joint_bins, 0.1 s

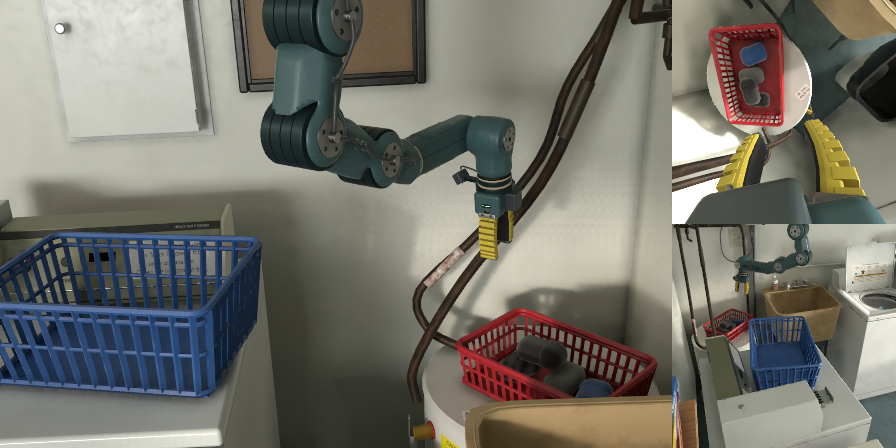R joints -67 -13 65 40 1 -82 86, 222 381 405, 5 15 -99, -32 -93 -16, 51. Torso joints 583. Base. Camera 312 -954 968, -28 89 -36, 96 28 -6

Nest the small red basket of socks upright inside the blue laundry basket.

131 135 120 124 127 140 135 140 128 128 128 128
